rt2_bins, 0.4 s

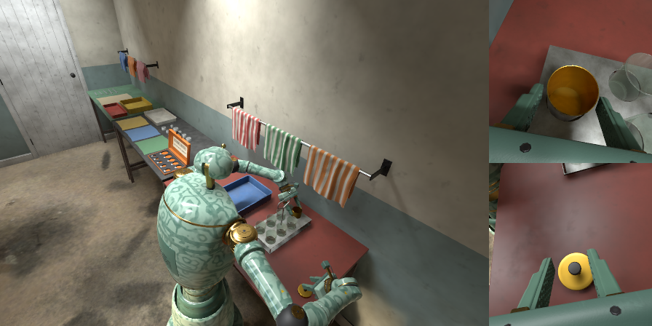R 303 -438 78, 0 71 -71, 100 0 0, 42. L 599 -100 74, 0 -70 -72, -100 0 0, 67. Base. Camera -307 -724 1084, 53 64 -55, 78 -63 2

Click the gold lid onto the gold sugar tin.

0 127 131 105 128 128 128 167 126 164 145 128 128 128 74 128 128 128
